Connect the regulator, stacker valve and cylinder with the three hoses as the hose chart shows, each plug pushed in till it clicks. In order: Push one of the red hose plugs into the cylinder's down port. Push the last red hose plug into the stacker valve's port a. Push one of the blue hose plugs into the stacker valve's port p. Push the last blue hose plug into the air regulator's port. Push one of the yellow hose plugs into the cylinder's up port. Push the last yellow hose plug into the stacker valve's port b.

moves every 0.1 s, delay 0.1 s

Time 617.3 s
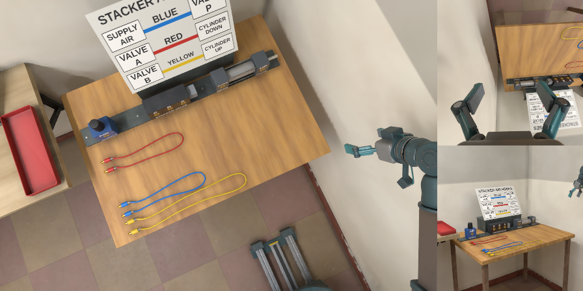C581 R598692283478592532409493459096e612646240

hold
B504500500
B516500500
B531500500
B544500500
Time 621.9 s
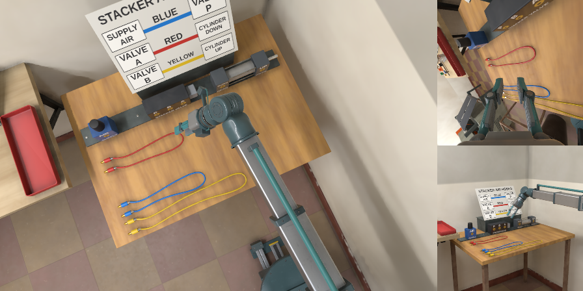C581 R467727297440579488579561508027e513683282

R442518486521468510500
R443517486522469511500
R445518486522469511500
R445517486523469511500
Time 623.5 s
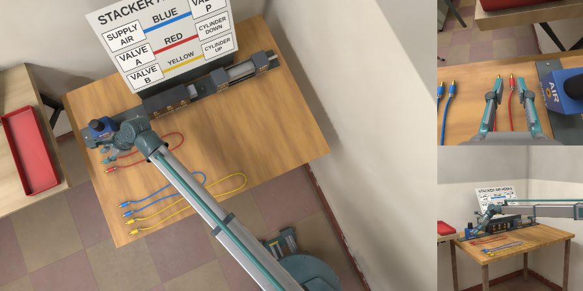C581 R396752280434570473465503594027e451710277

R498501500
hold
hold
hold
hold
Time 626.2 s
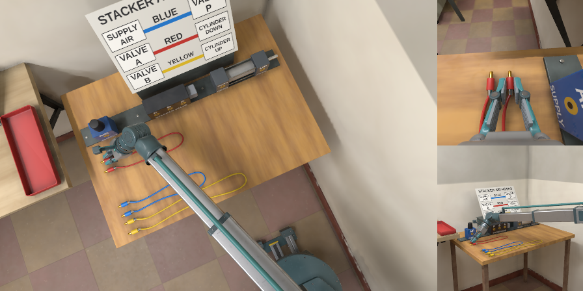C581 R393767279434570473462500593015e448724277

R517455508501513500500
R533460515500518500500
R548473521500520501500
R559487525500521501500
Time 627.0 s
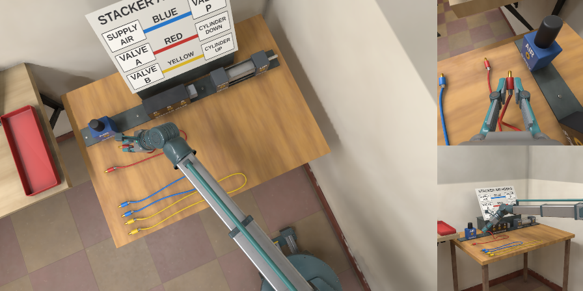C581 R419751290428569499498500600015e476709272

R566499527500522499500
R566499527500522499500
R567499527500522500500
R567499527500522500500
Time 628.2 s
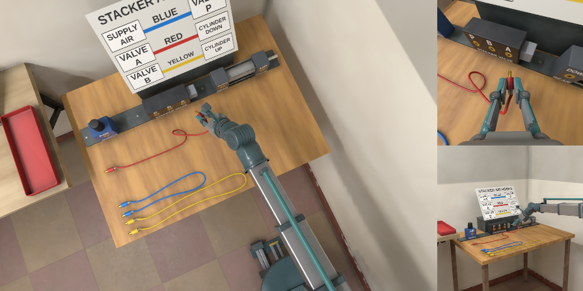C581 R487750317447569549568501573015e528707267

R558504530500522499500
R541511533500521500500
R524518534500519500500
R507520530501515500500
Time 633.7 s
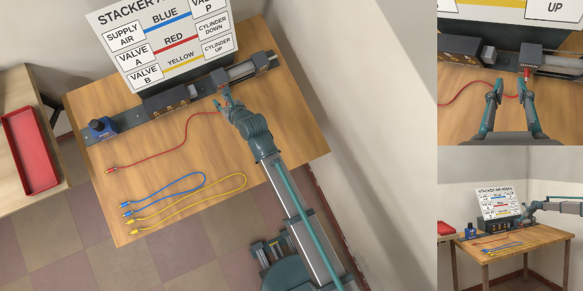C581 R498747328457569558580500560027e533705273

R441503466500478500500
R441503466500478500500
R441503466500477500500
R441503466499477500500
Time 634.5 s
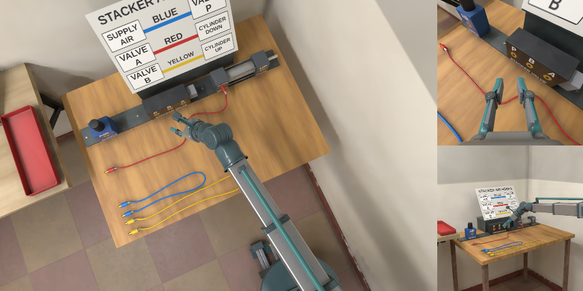C581 R459749305434570529540500592027e509706268

R441504465499478500500
R441503466500478500500
R442503466500478500500
R442503466500477500500
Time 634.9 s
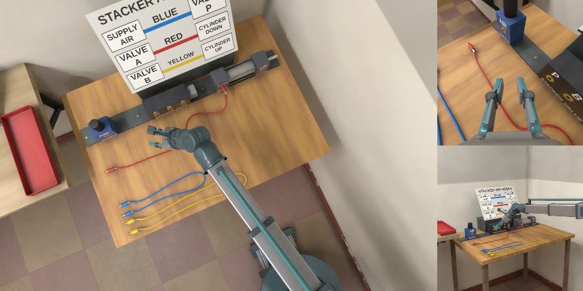C581 R439750294429570511515500599027e494708267

R443504466499477500500
R443507466499477501500
R444511467499478501500
R448515469500479500500
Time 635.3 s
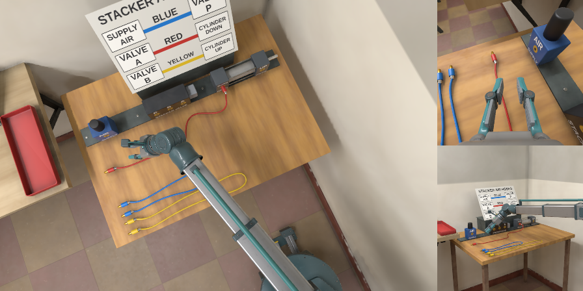C581 R419751282429570492489500599027e476709268

R454518473500481500500
R466517479500485500500
R476514485500489500500
R487508491
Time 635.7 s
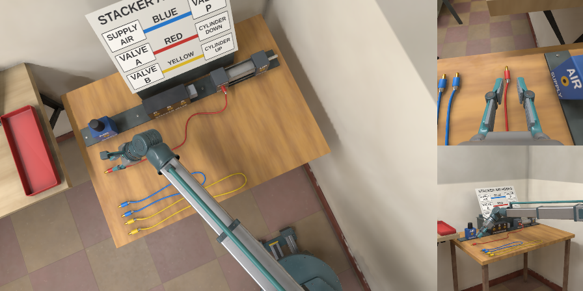C581 R403757273432570476467500594027e459714268

R494504496
hold
hold
hold
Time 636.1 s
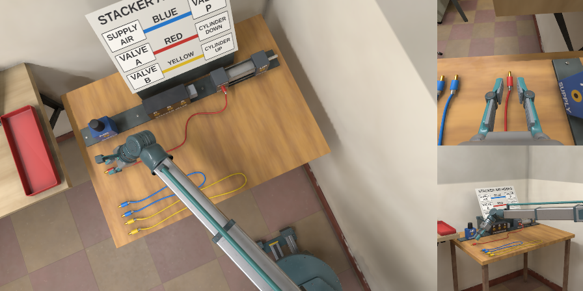C581 R400759271434570473462500592027e455716268

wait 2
R497505498
R493511496
R492516496
R493519497
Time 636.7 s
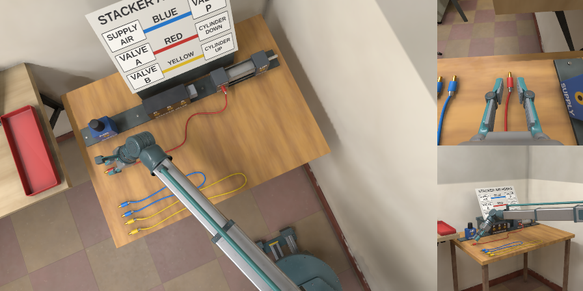C581 R398761270434570473462500593027e454717268

R496518498
R498516499
R500511499500499500500
hold
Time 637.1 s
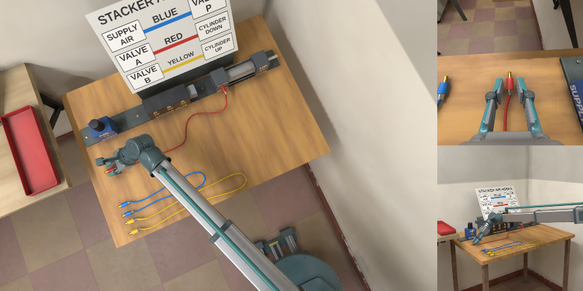C581 R397767269434570473462500592027e452723267

hold
R500500500500500500473
hold
hold
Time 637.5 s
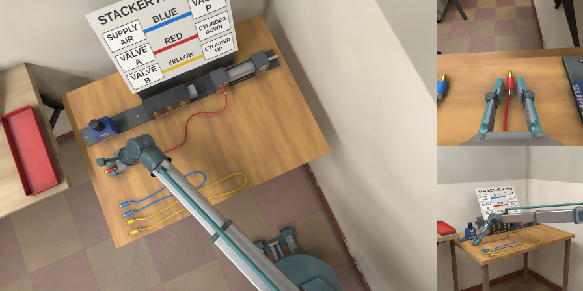C581 R397768269434570472461500592025e452724268

hold
hold
hold
hold
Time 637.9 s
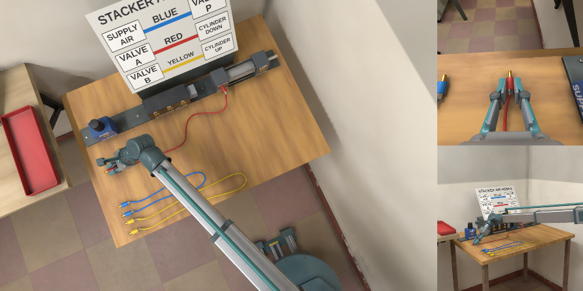C581 R397768269434570472461500592014e452724268

hold
R500491501500501500500
R502480502500503500500
R506467505500509500500
R511460508500515500500
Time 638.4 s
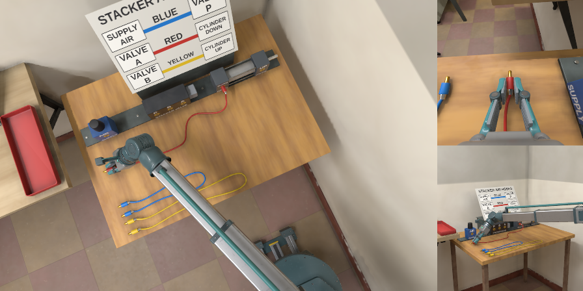C581 R397764270433570474463500593014e452722267

R521463513500520500500
R531471518500522500500
R541484523500523500500
R547491527500524501500
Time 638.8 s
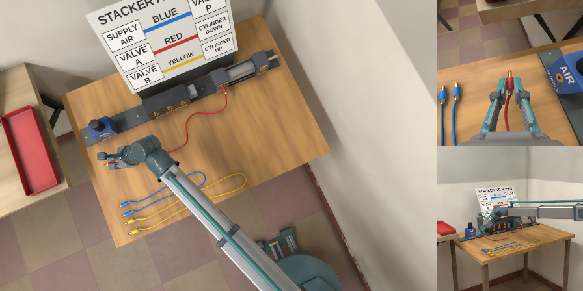C581 R405753274429570489485500599014e461711263

R550496528500525501500
R551498528500525500500
R551498528500524500500
R551498528500524500500
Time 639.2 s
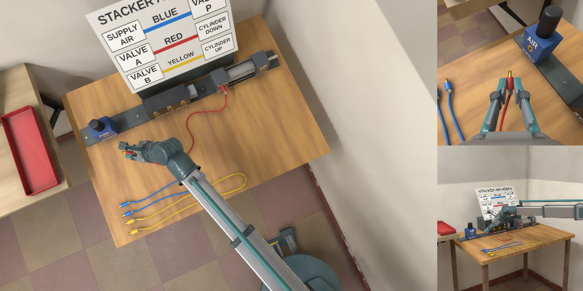C581 R422751284429570509514500599014e477709260

R551498527500524500500
R551499527500525499500
R550499527500525499500
R550499527501525499500
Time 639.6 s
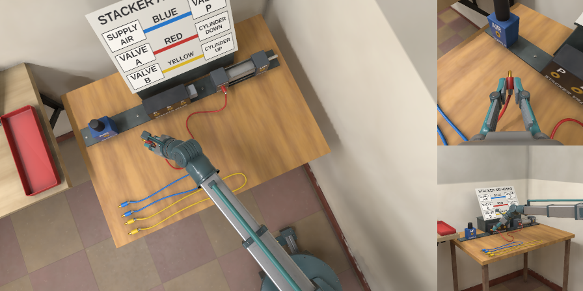C581 R439750293434570529541501591014e490708257

R551498528501524500500
R551498528501524500500
R551498528500524500500
R550500528500524500500
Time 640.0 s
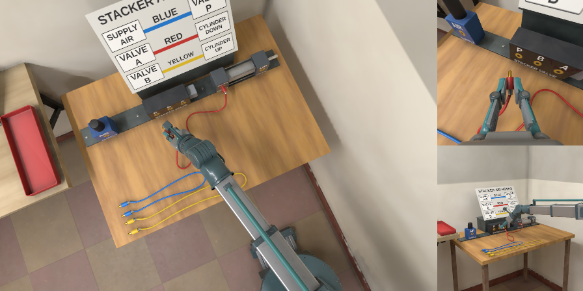C581 R456750302445570546565500576014e501707256

R541504528500524500500
R531508529500523499500
R517513530500521499500
R506517529500518499500
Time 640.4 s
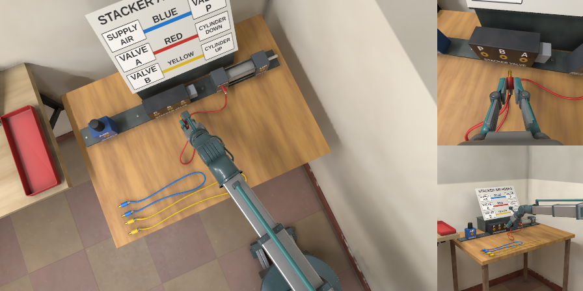C581 R470751312460570559583500556014e507708257

R499517524500515500500
R496515518500511500500
R497509510501507500500
hold
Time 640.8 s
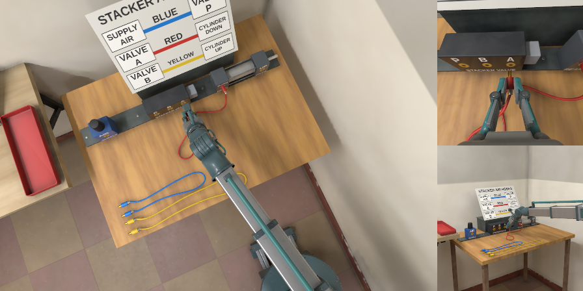C581 R470757320470570565591500542014e502713262

hold
R500500500
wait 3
R500500501
R499500503
R498500505
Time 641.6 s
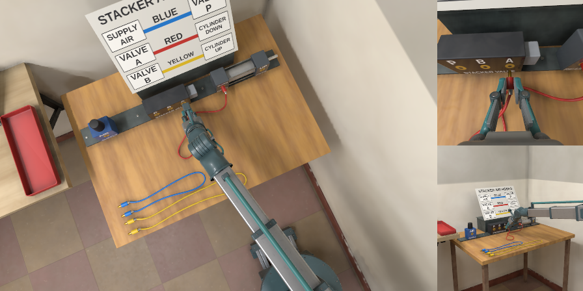C581 R470757320471570566592500540014e500714263

R497500506
R497500506
R498500506
R498500506
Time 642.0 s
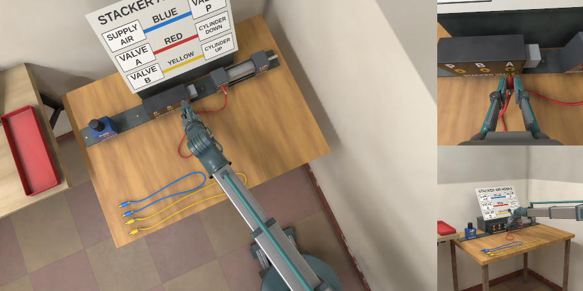C581 R469757322471570566592500540014e499714264

R498500506
R497500506
R497500506
R497500507
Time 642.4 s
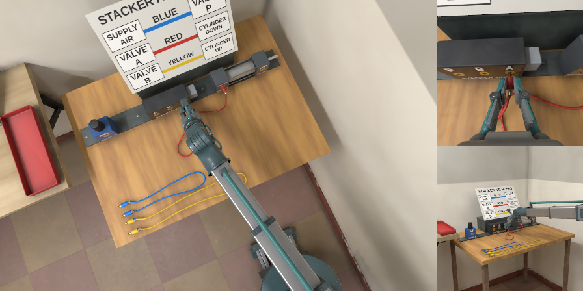C581 R468757324472570566592500540014e499714266

R496500508
R496500508
R496500508
R496500509
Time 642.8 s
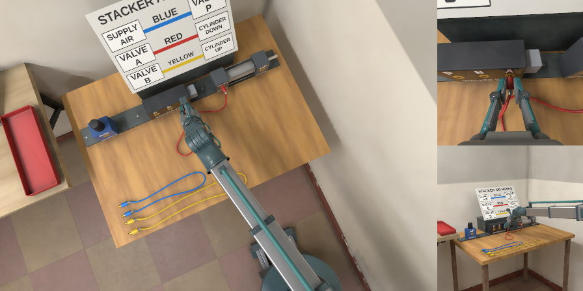C581 R467757325472570565592500540014e498714268

R495500511
R495500511
R495501510501500501500
hold
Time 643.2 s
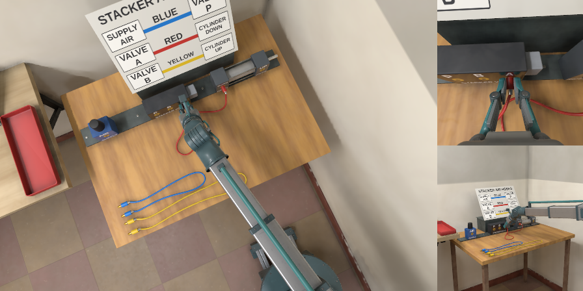C581 R467757327472571565592500540014e497714270

hold
R499501502
R501501498
R501500497
hold
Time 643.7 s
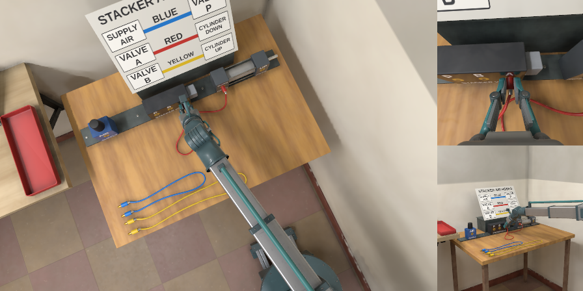C581 R467757327471570565592500540014e497714269

hold
R501500499500500500514
R501500499500500500513
hold
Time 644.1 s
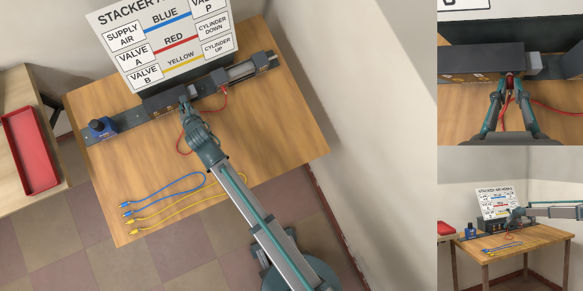C581 R467757327471570566592500540016e497714269

R500500500
hold
hold
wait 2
R502493494
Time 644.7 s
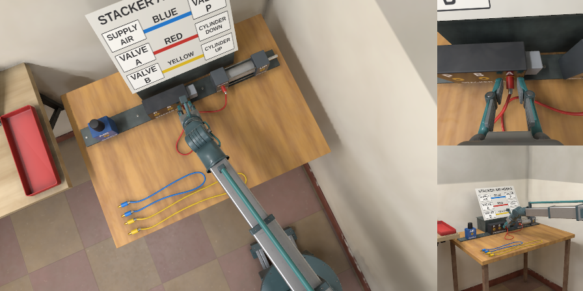C581 R467757326471570566592500540027e498714269

R505485488500498500500
R508475478500493500500
R507470471500487500500
R498476464500481500500
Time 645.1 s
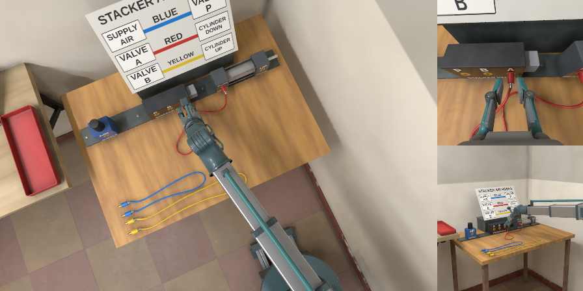C581 R469752322469570564590500544027e500710266

R486485459500478500500
R475495456500476500500
R469500454500476500500
R467503453500475500500
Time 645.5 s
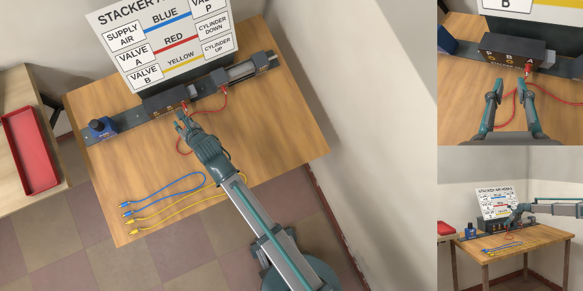C581 R464747308454570555576500565027e505705258

R466503453500475500500
R465503453500475500500
R465503453499476500500
R466504452499476500500
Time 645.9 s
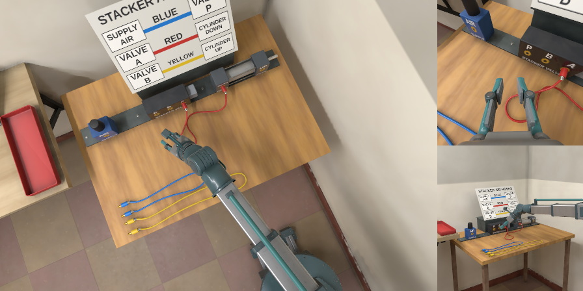C581 R452748292440570539555499584027e502705251

R466504452499475500500
R467503453500475500500
R466503453500475500500
R466503452500475500500
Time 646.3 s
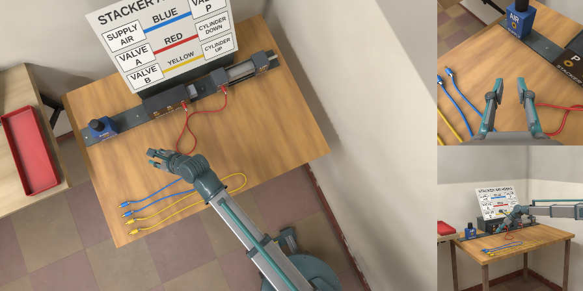C581 R441749276432570521529500596027e496706246

R467504452499475500500
R467504452499476500500
R467505453499476500500
R468508454500476500500
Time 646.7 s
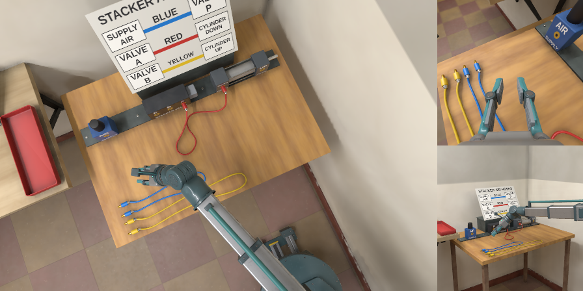C581 R429751260429571501501500600027e488707242

R469512455500475500500
R472516459500477500500
R474518463499479500500
R480516471499483500500
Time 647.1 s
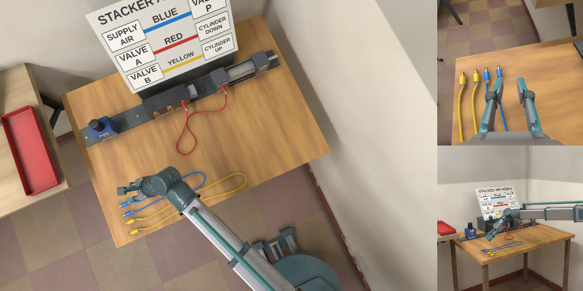C581 R419755245432571482473500596027e477710239

R486512479499488500500
R493507489500493500500
R497504495
hold
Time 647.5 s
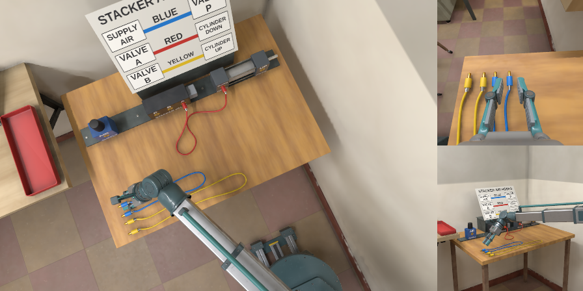C581 R414759238435571472461500592027e470715238

hold
R500500500
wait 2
R497505498
R493511497
R492516496
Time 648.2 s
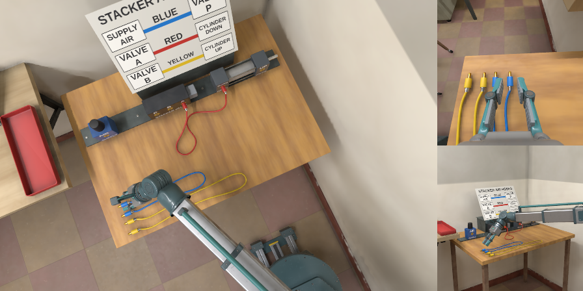C581 R414759238435571472460500592027e469715238

R493519497
R496518498
R498516499
R500510500
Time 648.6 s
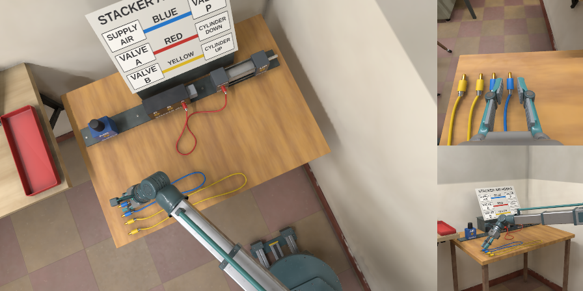C581 R412765237435571472460500592027e467720237

hold
R501502500
R500501500500500500473
hold
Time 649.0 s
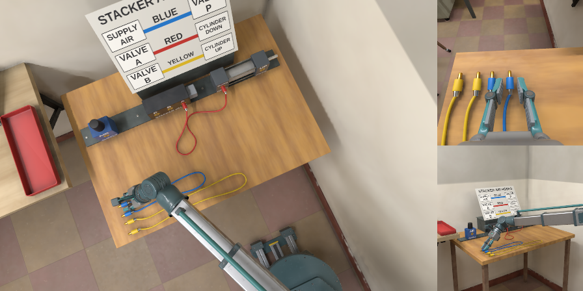C581 R412768237435571472460500592027e467723237

hold
hold
hold
hold
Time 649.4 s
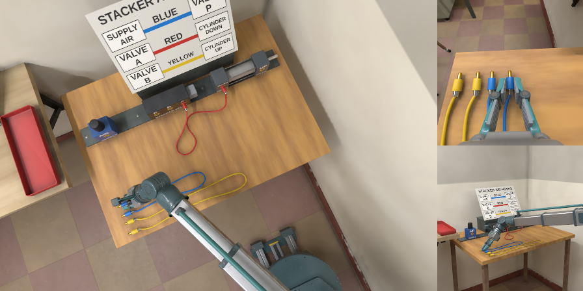C581 R412768237435571472460500592015e467723237

hold
hold
R500490500500501500500
R501480502500503500500
R503468506500509500500
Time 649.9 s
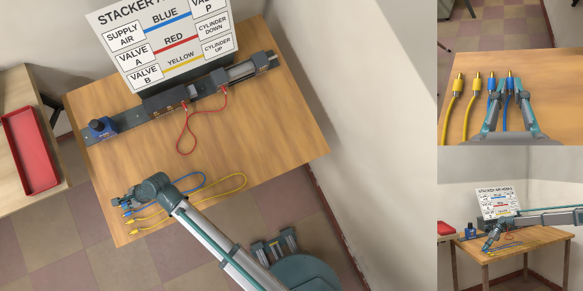C581 R411767237435571472460500592015e467722237

R505462511500515500500
R509464519500520500500
R513471526500523500500
R518481535500524500500
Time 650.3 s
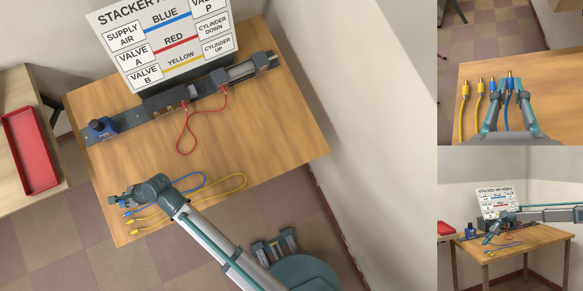C581 R413756240432571481474500597015e470712235

R522490540500525500500
R525496543500525501500
R526498544501525500500
R526498544501525500500
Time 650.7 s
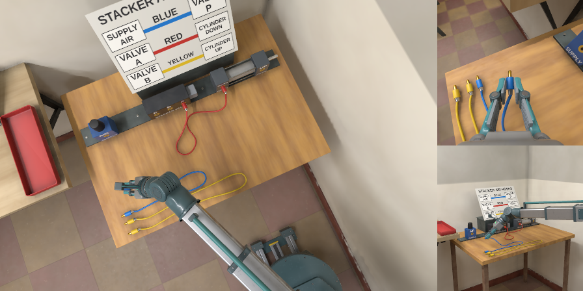C581 R420751253429571501502501600015e478708235

R525498544501525500500
R525498544500525500500
R525498543500524500500
R525498543500524500500
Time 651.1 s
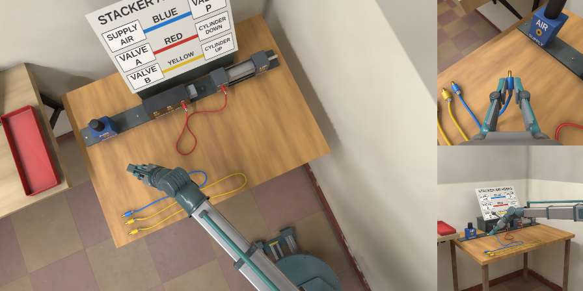C581 R429751268433571521531500595015e485707238

R526498543501525500500
R527498544501525500500
R526498544500525500500
R524499544500525500500
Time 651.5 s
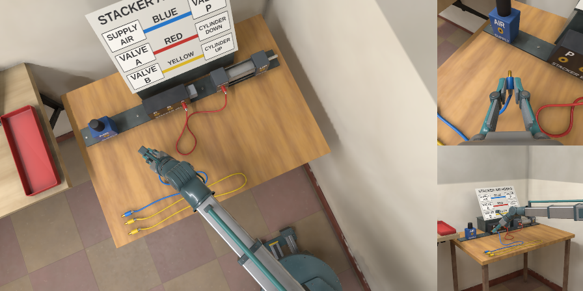C581 R438750282441571540556500583015e488707242

R522502543500525499500
R517506540500523499500
R510509536501522500500
R503513532501520500500
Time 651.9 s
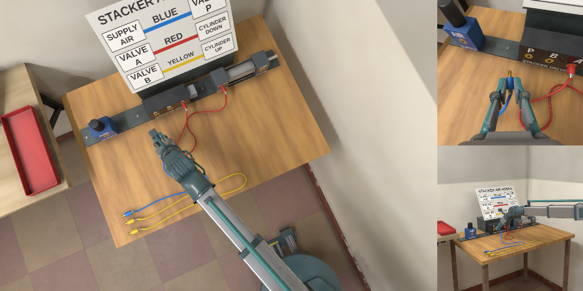C581 R445750297455571554577500564015e487707247

R498516528501518500500
R496516523500515500500
R496513517500512500500
R497508510
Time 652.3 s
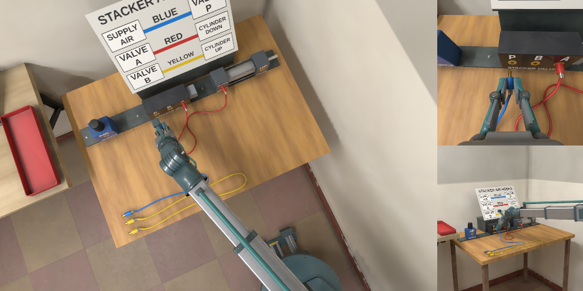C581 R445755307468571563589500546015e481712253

hold
hold
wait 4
R499500501
R498500503
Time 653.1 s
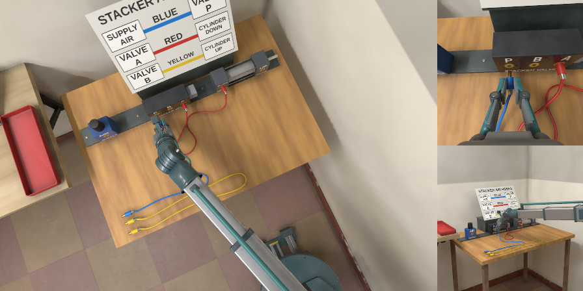C581 R445757309472571565592500540015e478714254

R497500504
R497500505
R497500506
R497500506
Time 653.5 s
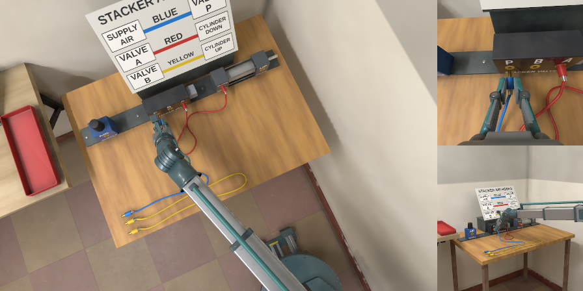C581 R444757310472571565592500540015e477714255

R497500506
R498500506
R498500506
R498500506
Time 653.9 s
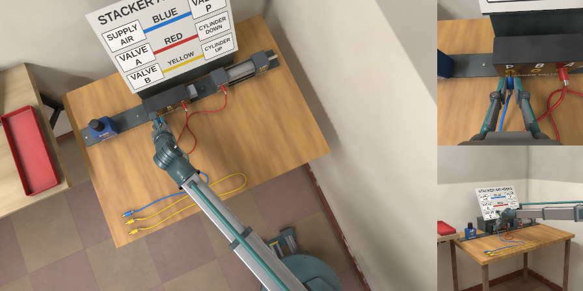C581 R443757312472571565592500540015e476714257

R497500506
R496500507500500500500
R496500508
R496500508
